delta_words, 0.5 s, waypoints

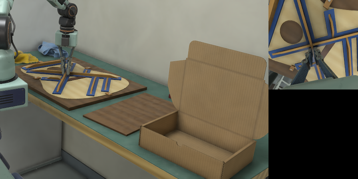R -268 585 1785, 0 100 1, 100 0 0, 7. Base. Camera 633, 3 34 94, 100 -8 0

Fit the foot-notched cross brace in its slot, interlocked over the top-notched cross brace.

R down 13 near 1 tipnear 1 close 7 B499499500
